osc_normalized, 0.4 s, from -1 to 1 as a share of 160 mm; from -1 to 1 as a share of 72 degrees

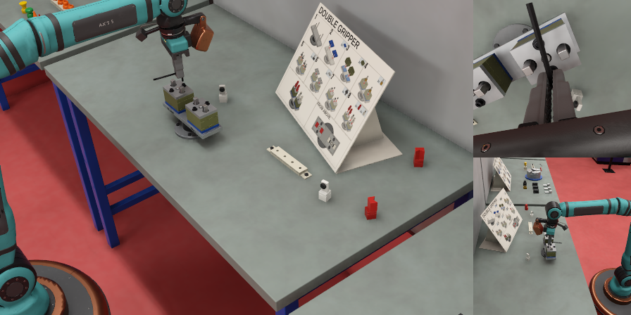R 693 26 153, 0 0 -100, 22 98 0, 4. Base. Camera -32 -1460 1119, 40 68 -62, 82 -56 -8

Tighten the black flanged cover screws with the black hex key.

[-0.224, 0.007, 0.000, 0.000, 0.000, -0.253, 1.00, 0.000, 0.000, 0.000]
